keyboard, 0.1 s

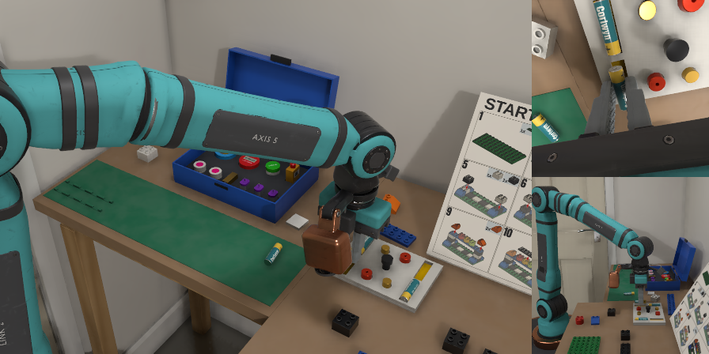R 142 763 811, 0 100 0, 83 0 -56, 13. Camera 1582, 0 59 80, 100 0 0

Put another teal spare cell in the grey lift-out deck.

> f2 s1 x4
